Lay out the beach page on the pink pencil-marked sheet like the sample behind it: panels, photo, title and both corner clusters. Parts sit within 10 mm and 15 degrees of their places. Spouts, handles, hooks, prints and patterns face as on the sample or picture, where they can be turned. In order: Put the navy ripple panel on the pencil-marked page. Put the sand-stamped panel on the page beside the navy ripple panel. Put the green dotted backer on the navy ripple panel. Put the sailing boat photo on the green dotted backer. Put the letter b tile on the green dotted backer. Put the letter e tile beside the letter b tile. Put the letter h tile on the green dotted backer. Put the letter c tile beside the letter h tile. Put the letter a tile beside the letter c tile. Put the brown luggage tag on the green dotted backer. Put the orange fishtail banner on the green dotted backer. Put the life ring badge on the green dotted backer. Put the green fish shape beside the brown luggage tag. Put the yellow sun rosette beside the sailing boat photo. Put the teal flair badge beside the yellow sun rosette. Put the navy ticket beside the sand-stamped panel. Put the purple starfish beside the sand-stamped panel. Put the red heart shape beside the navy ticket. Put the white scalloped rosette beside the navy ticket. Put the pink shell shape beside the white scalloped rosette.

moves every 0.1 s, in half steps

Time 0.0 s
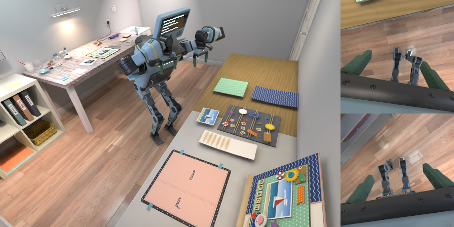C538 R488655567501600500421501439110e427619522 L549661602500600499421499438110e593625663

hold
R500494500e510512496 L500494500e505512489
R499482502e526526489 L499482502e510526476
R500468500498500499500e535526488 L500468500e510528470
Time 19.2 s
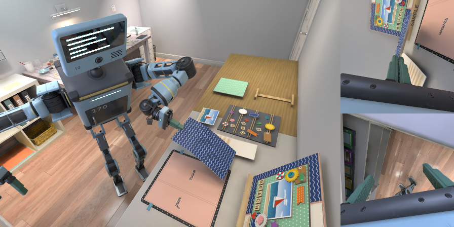C538 R337662339523597488403522494110e273631399 L506655414582524448479597512002e515614491

B504493500
B504494500
B503494500
B502495499
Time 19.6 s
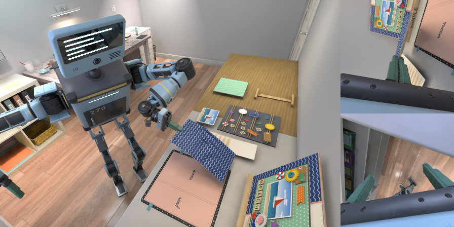C538 R336662336523597488403522494110e272631396 L504655411582524448479597512002e513614488

B502496499
B502497500
B501498500
B501498500
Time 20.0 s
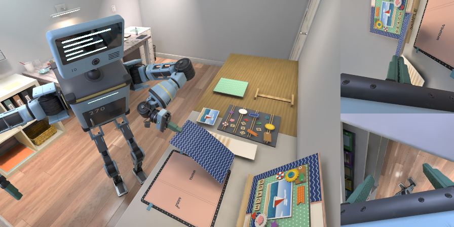C538 R335662335523597488403522494110e271631395 L503655410582524448479597513002e512614487

hold
hold
B500499500
B501498500
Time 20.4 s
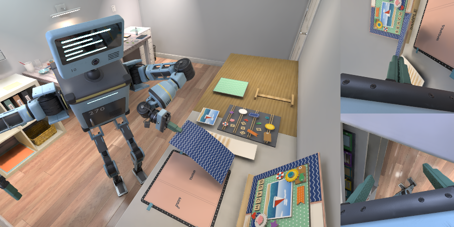C538 R335662335523597488403522494110e271631394 L503655410582524448479597512002e512614486

B502497500
B502496499
B502496499
B502496500
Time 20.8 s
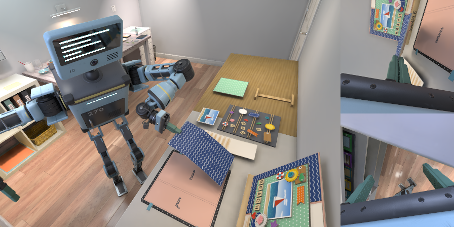C538 R333662333523597488403522494110e270631393 L502655408582524447480597513002e511614485

B502496500
B502496500
B502496499
B502496500
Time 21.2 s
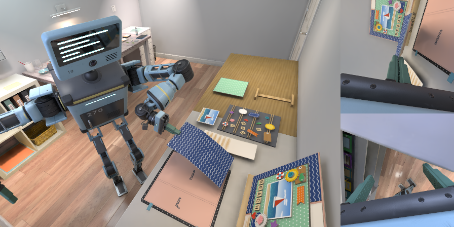C538 R332662331523597488403522494110e269631391 L501655406582524447480597513002e510614483

B502497500
hold
B500499500
hold
